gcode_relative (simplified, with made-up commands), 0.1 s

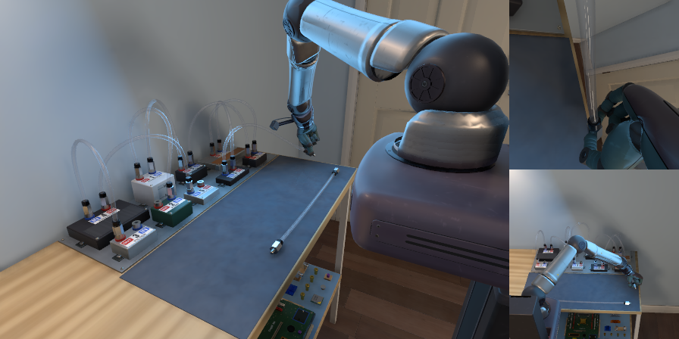R 434 -527 33, -41 -6 -91, 52 -84 -17, 5, tips 19 32 108, 18 60 108, 6 44 65, -10 41 58, -21 40 53. Base. Camera 82 497 451, 46 -79 -40, -87 -49 -3

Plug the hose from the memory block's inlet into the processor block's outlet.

G91 G1 X0.0 Y0.0 Z0.0 A0.0 B0.0 C0.0 S0.0
